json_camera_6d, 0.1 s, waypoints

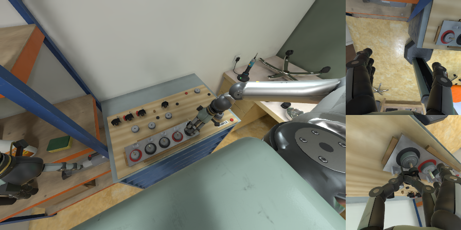R 127 47 713, -46 46 76, -44 63 -64, 0, tips 0 -7 144, 23 78 145, 0 6 146, -23 78 145. L -410 213 394, 0 59 81, 90 -35 25, 126, tips 0 76 145, 23 -74 147, 0 -74 147, -23 -74 147. Base. Camera 1550, 0 -58 -81
{"right": {"position": [0.127, 0.047, 0.713], "rotation": [0.768, 0.634, 0.089, -0.441, 0.625, -0.644], "gripper": 0.000, "thumb": [0.000, -0.007, 0.144], "index": [0.023, 0.078, 0.145], "middle": [0.000, 0.006, 0.146], "ring": [-0.023, 0.078, 0.145]}, "left": {"position": [-0.410, 0.213, 0.394], "rotation": [-0.434, -0.731, 0.527, 0.901, -0.352, 0.254], "gripper": 0.126, "thumb": [0.000, 0.076, 0.145], "index": [0.023, -0.074, 0.147], "middle": [0.000, -0.074, 0.147], "ring": [-0.023, -0.074, 0.147]}, "base": [0.000, 0.000, 0.000]}

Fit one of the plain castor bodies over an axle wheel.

{"right": {"position": [0.127, 0.053, 0.721], "rotation": [0.774, 0.628, 0.082, -0.442, 0.629, -0.639], "gripper": 0.000, "thumb": [0.000, -0.007, 0.144], "index": [0.023, 0.077, 0.145], "middle": [0.000, 0.006, 0.146], "ring": [-0.023, 0.079, 0.145]}, "left": {"position": [-0.410, 0.213, 0.394], "rotation": [-0.434, -0.731, 0.527, 0.901, -0.352, 0.254], "gripper": 0.126, "thumb": [0.000, 0.076, 0.145], "index": [0.023, -0.074, 0.147], "middle": [0.000, -0.074, 0.147], "ring": [-0.023, -0.074, 0.147]}, "base": [0.000, 0.000, 0.000]}
